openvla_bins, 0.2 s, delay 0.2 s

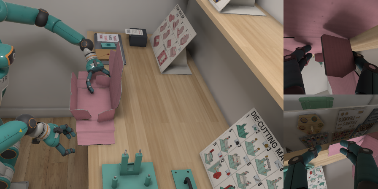R -282 193 1122, 45 39 80, -23 -82 53, 48, tips 0 -33 145, 12 32 146, -12 32 147. L -198 -40 1418, 38 91 -18, 89 -30 34, 99, tips 0 59 145, 12 -58 147, -12 -58 147. Base. Camera 1723, 13 -78 -62

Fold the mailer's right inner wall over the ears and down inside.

123 144 138 135 153 121 97 128 128 128 128 128 128 128 128 128 128 128 128 128 128 128 196 128 128 128 128 128 128 128 128 128 128 128 128
